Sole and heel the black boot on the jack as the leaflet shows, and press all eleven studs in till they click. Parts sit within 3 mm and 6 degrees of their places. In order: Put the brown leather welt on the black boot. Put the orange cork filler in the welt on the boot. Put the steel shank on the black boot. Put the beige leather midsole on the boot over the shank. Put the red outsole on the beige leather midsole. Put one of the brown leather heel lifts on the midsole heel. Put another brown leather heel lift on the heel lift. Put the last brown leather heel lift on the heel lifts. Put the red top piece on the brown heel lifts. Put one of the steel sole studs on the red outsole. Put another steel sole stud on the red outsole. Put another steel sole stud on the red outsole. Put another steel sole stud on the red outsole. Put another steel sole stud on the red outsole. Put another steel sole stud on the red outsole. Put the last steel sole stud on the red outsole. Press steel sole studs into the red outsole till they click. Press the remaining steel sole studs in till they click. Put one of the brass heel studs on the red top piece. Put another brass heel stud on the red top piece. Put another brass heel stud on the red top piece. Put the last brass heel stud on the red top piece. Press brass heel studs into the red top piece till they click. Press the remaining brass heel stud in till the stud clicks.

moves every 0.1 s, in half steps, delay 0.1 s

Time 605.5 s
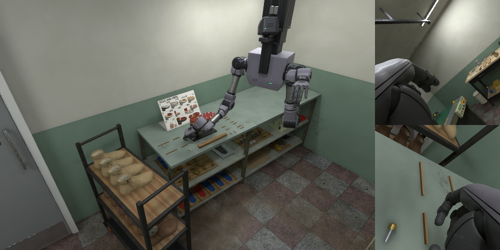C533 R494789642504598521400505498015t516525609i523567609m505543574r489540566l473538559e578729685 L633643516477575438547564561096t515512623i526395624m505394625r484394622l460398603e659701565

R492452486492436496500
R491468484492436496500
R491486484492436496500
R491506484492434496500
R490524487490434497500
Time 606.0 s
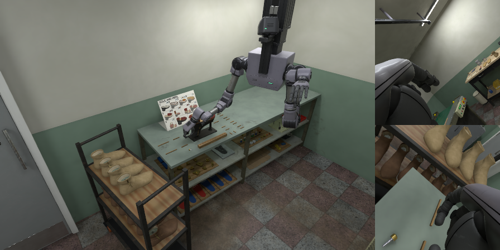C533 R491778637496599514418505443015t516525609i523567609m505543574r489540566l473538559e574729698 L633643516477575438547564561096t515512623i526395624m505394625r484394622l460398603e659701565

R490544487489434496500
R490558487491436494500
R489570486492436496500
R489574486492440496500
R492570489492448496500
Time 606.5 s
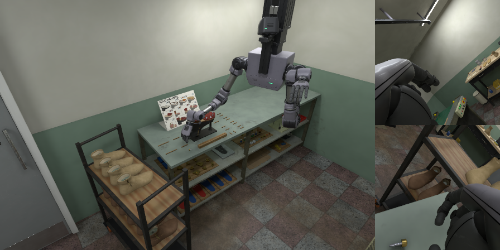C533 R489791633493600503468501405015t516525609i523567609m505543574r489540566l473538559e561724699 L633643516477575438547564561096t515512623i526395624m505394625r484394622l460398603e659701565

R491558492493460498500
R494542495496472498500
R498528497497482500500
R499512498499490498500
hold
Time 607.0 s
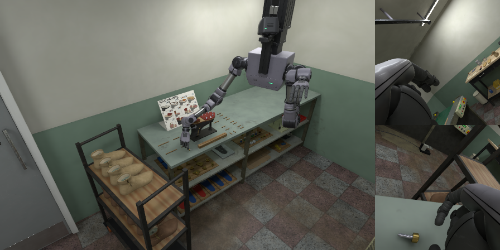C533 R487802631495600497496497400015t516525609i523567609m505543574r489540566l473538559e552719691 L633643516477575438547564561096t515512623i526395624m505394625r484394622l460398603e659701565

R500500500500500500500
hold
hold
R512512499500498500500
R523526497500496500500
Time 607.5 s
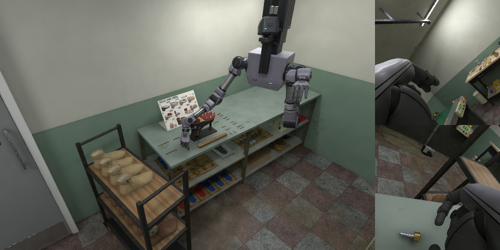C533 R487803631495600497497497400015t516525609i523567609m505543574r489540566l473538559e552719690 L633643516477575438547564561096t515512623i526395624m505394625r484394622l460398603e659701565

R523534497500496500500
R512530499
R502522499500498500500
R503516500
hold
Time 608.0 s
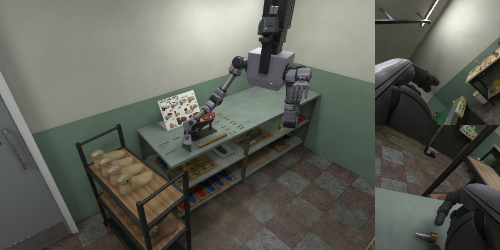C533 R491810630495600497500497400015t516525609i523567609m505543574r489540566l473538559e552719686 L633643516477575438547564561096t515512623i526395624m505394625r484394622l460398603e659701565

hold
R500500500
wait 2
R500502500
R499506498
R499508498
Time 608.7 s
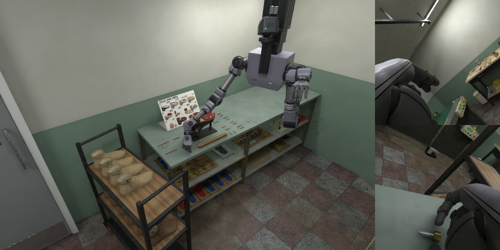C533 R491811630495600497500497400015t516525609i523567609m505543574r489540566l473538559e551718685 L633643516477575438547564561096t515512623i526395624m505394625r484394622l460398603e659701565

R499506498
R500500500
hold
R501500502
hold
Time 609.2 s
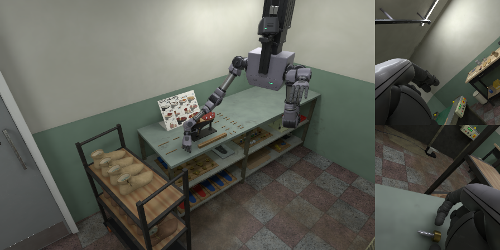C533 R491811630495600497500497400015t516526608i523567609m505543574r489540566l473538559e551717684 L633643516477575438547564561096t515512623i526395624m505394625r484394622l460398603e659701565

Rt499499500
hold
Rt500500501i500499500
Rt500504500i499495500
hold
Rt500504500i499495500
Ri499495500
Rt500502500i499495500
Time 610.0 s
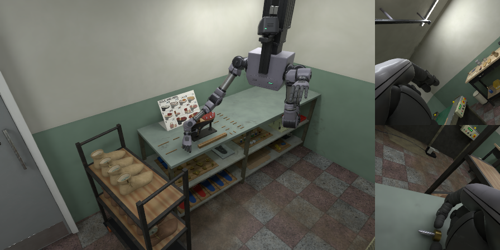C533 R491811630495600497500497400008t515530608i522562609m505543574r489540566l473538559e551717684 L633643516477575438547564561096t515512623i526395624m505394625r484394622l460398603e659701565

Rt500502500i499495500
Rt500503500i499495500
Rt500503500i499495500
Rt500501500i500499499
R501502502t501503498i500497497m500500497r500500497l500500498
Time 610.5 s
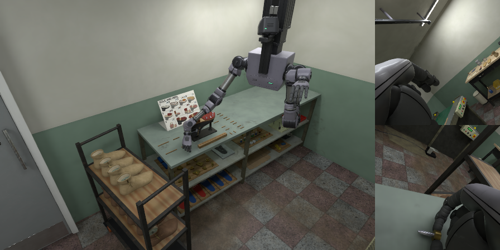C533 R491811630495600497500497400003t515532609i522556610m505543574r489540566l473538559e551717684 L633643516477575438547564561096t515512623i526395624m505394625r484394622l460398603e659701565

R501504502
Rt501505499i500495498m500500497r500500497l500500497
Rm500500497r500500497
Rm500500497l500500498
Rm500500497r500500497l500500498
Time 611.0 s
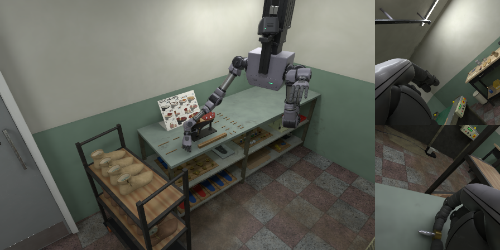C533 R491811630495600497500497400002t515532608i522556609m505543570r489540562l473538556e550717684 L633643516477575438547564561096t515512623i526395624m505394625r484394622l460398603e659701565

hold
Rm500500497r500501498l500501498
hold
hold
Rm500501499r500501499l500501499
hold
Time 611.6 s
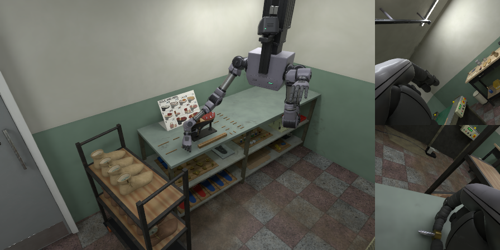C533 R491811630495600497500497400002t515533608i522556610m505544565r488542558l472539553e550717684 L633643516477575438547564561096t515512623i526395624m505394625r484394622l460398603e659701565

hold
R500488500
R501474502501502502500
R495458506507504502500
R488450511513506500500
R478446517523510500500
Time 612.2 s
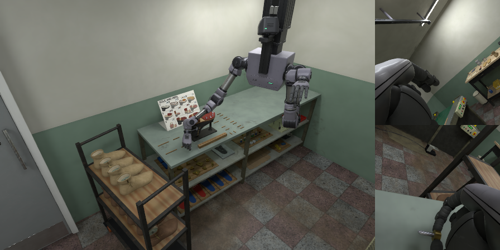C533 R491805631494600500498500400003t515532609i522556610m505544565r488542558l472540553e554720689 L633643516477575438547564561096t515512623i526395624m505394625r484394622l460398603e659701565

R471452522530514503500
R469456526534516502500
R469454526535516503500
R471454527535518503500
R475454527535520506500
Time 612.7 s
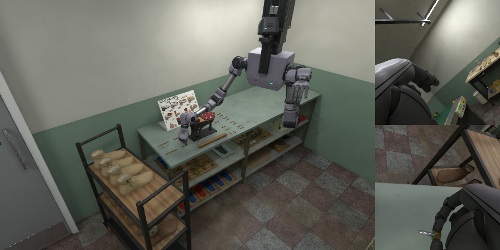C533 R483792639494596527485526405003t515532609i522556610m505544565r488542558l472540553e554720689 L633643516477575438547564561096t515512623i526395624m505394625r484394622l460398603e659701565

R481456527532522509500
R485458527528522511500
R492460529528524514500
R498462527525526516500
R505464526523528520500
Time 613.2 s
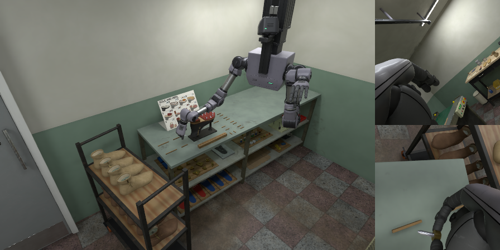C533 R479780648494584554461547421003t515532609i522556610m505544565r488542558l472540553e556721686 L633643516477575438547564561096t515512623i526395624m505394625r484394622l460398603e659701565

R507466525521526521500
R507466525520526523500
R508466527520526523500
R511466527517526522500
R512468526515526523500
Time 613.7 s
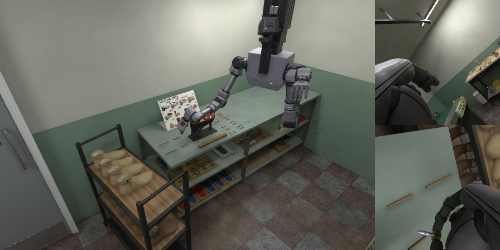C533 R481771655493573568434548442003t515532609i522556610m505544565r488542558l472540553e562724686 L633643516477575438547564561096t515512623i526395624m505394625r484394622l460398603e659701565

R515468526515526526500
R518468527513526528500
R522470526511526527500
R525470526509524528500
R529472525506522531500
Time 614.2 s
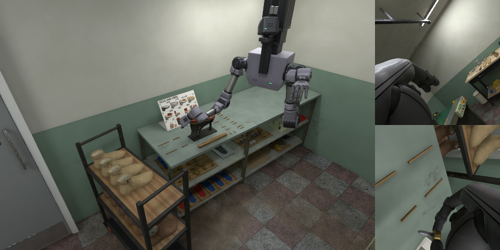C533 R486762662494565576413534464003t515532609i522556610m505544565r488542558l472540553e570727687 L633643516477575438547564561096t515512623i526395624m505394625r484394622l460398603e659701565

R531472524504522532500
R532474526504522532500
R531472524504522532500
R531474524504522532500
R531474524503522533500
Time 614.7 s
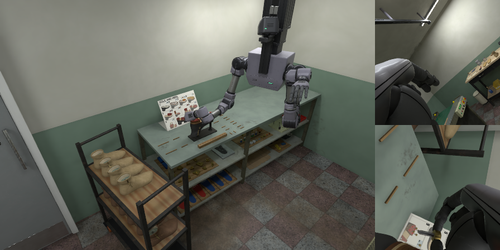C533 R494754668490560579402508482003t515532609i522556610m505544565r488542558l472540553e579730691 L633643516477575438547564561096t515512623i526395624m505394625r484394622l460398603e659701565

R532474526503522533500
R531474524504522532500
R530476523503520530500
R527480519503518528500
R522498516503514520500
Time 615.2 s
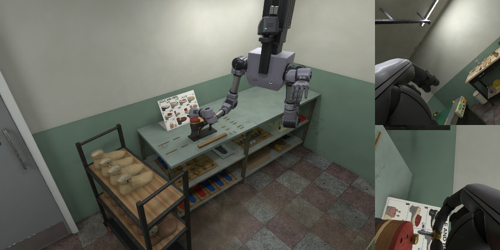C533 R501748674489557582402482499003t515532609i522556610m505544565r488542558l472540553e585731693 L633643516477575438547564561096t515512623i526395624m505394625r484394622l460398603e659701565

R514516512502510516500
R508524507502506509500
R504522505
hold
R500504500
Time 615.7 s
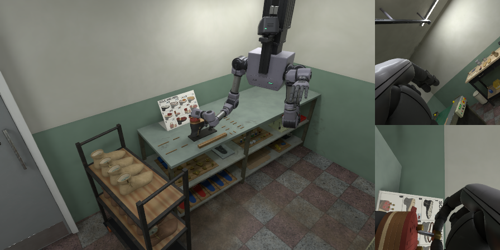C533 R504752676489554583404472505003t515532609i522556610m505544565r488542558l472540553e588732694 L633643516477575438547564561096t515512623i526395624m505394625r484394622l460398603e659701565

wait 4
R497502500
R497504500
R496504501
R498506501
R498506501
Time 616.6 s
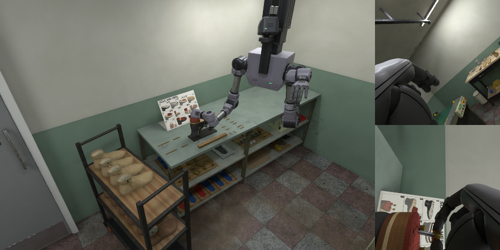C533 R503753676489554583404473505003t515532609i522556610m505544565r488542558l472540553e588732694 L633643516477575438547564561096t515512623i526395624m505394625r484394622l460398603e659701565

R498504501
R498502501
R500502500
hold
R500502500
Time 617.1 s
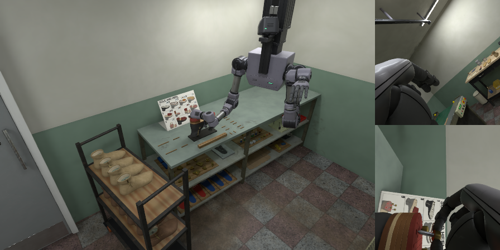C533 R503754677489554583404473505003t515532609i522556610m505544565r488542558l472540553e588732694 L633643516477575438547564561096t515512623i526395624m505394625r484394622l460398603e659701565

R500502500
R500502500
R500502500
R500502500
R500502500
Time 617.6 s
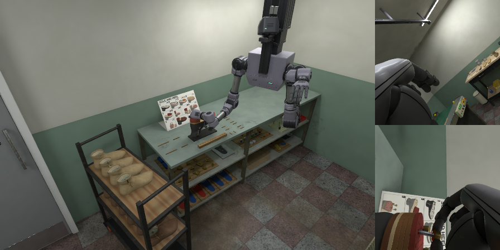C533 R503754677489554583404473505003t515532609i522556610m505544565r488542558l472540553e588732694 L633643516477575438547564561096t515512623i526395624m505394625r484394622l460398603e659701565

R500502500
R500502500
R500502500
R500502497
R499504496
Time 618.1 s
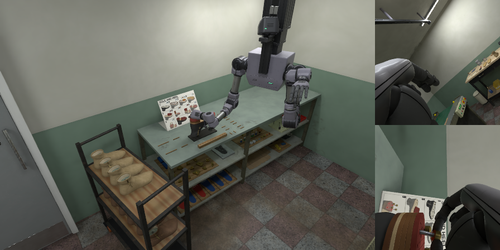C533 R503755677489554583404473505003t515532609i522556610m505544565r488542558l472540553e588732694 L633643516477575438547564561096t515512623i526395624m505394625r484394622l460398603e659701565

R501506494
R501506494
R501506494
R500506493
R500500500
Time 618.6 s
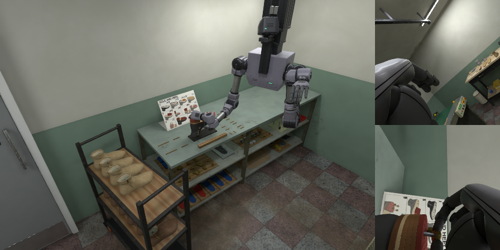C533 R503756675489554583404472505003t515533609i522556610m505544565r488542558l472540553e588731692 L633643516477575438547564561096t515512623i526395624m505394625r484394622l460398603e659701565

hold
hold
hold
hold
hold
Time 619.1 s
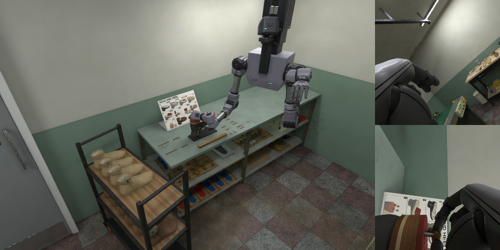C533 R503756675489554583404473505003t515532609i522556610m505544565r488542558l472540553e588732693 L633643516477575438547564561096t515512623i526395624m505394625r484394622l460398603e659701565

hold
R500502500
R500504497
R502504496
R502506496
R500500500
hold
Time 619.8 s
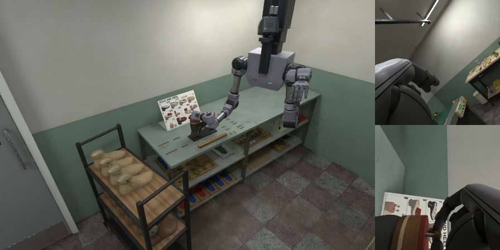C533 R503757675489554583404472505003t515533609i522556610m505544565r488542558l472540553e588732692 L633643516477575438547564561096t515512623i526395624m505394625r484394622l460398603e659701565

hold
hold
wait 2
Rt501503498i500497499
Rt500501500i500499500
Rt500499500i500501500
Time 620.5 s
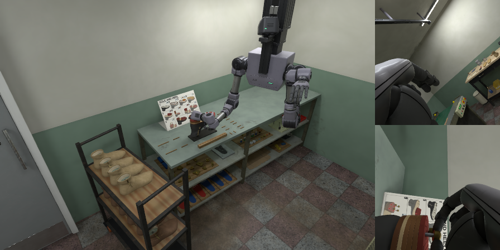C533 R503756675489554583404473505003t515532609i522556610m505544565r488542558l472540553e588732692 L633643516477575438547564561096t515512623i526395624m505394625r484394622l460398603e659701565

hold
Rt500499500i500501500
Rt500499500i500501500
Rt500496500i500504500
Rt501493500i501509499m500499503r500499503l500499502
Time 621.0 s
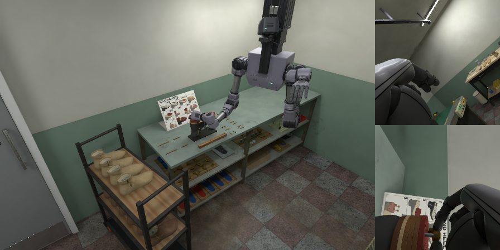C533 R503756675489554583404473505006t515530609i522558610m505544565r488542558l472540553e588732692 L633643516477575438547564561096t515512623i526395624m505394625r484394622l460398603e659701565

Rt501493501i501509500m500500506r500499505l500499504
Rm500500506r500499506l500498505
Rt500497500m500500506r500499505l500499504
R501502502i500501500l500499503
Rt500499499
